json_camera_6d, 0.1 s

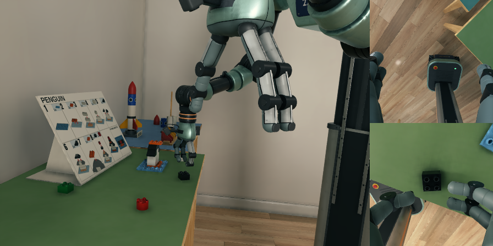R -1 141 1048, -6 99 15, -35 -16 92, 40, tips 0 -30 129, 12 28 130, -12 27 130. L 55 -18 369, -5 99 15, -53 -16 83, 126, tips 0 75 145, 12 -74 147, -12 -74 147. Base. Camera 349, 6 -99 -15
{"right": {"position": [-0.001, 0.141, 1.048], "rotation": [-0.933, -0.002, -0.360, -0.355, -0.165, 0.920], "gripper": 0.040, "thumb": [0.000, -0.030, 0.129], "index": [0.012, 0.028, 0.130], "middle": [-0.012, 0.027, 0.130]}, "left": {"position": [0.055, -0.018, 0.369], "rotation": [-0.846, 0.034, -0.532, -0.530, -0.157, 0.833], "gripper": 0.126, "thumb": [0.000, 0.075, 0.145], "index": [0.012, -0.074, 0.147], "middle": [-0.012, -0.074, 0.147]}, "base": [0.000, 0.000, 0.000]}

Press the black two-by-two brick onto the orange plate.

{"right": {"position": [-0.002, 0.166, 1.052], "rotation": [-0.933, -0.002, -0.359, -0.354, -0.165, 0.921], "gripper": 0.040, "thumb": [0.000, -0.030, 0.129], "index": [0.012, 0.027, 0.130], "middle": [-0.012, 0.027, 0.130]}, "left": {"position": [0.056, -0.018, 0.368], "rotation": [-0.846, 0.034, -0.532, -0.531, -0.157, 0.833], "gripper": 0.126, "thumb": [0.000, 0.075, 0.145], "index": [0.012, -0.074, 0.147], "middle": [-0.012, -0.074, 0.147]}, "base": [0.000, 0.000, 0.000]}
